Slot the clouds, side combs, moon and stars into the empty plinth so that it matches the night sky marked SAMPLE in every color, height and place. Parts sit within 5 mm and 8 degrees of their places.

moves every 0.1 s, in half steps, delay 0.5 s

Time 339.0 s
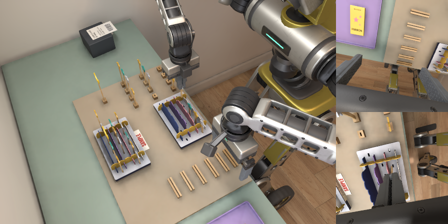C553 R501700425500600500588500547003e487629494 L528678345500600500455500589110e593629313

hold
R499502502
R499506502
R499508502
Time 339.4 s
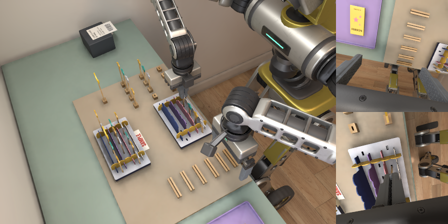C553 R502708423500600500588500547003e485633490 L528678345500600500455500589110e593629313

R500508500
R497504498
R494502498
R500500500
R507502504
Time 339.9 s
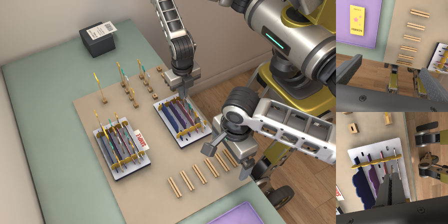C553 R502709423500600500588500547003e485633490 L528678345500600500455500589110e593629313

R505502503
R500502500
R498502499
R498502499
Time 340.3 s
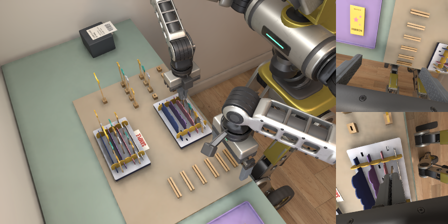C553 R501710423501600500588499547003e485634490 L528678345500600500455500589110e593629313

hold
hold
R500504500
R500510500
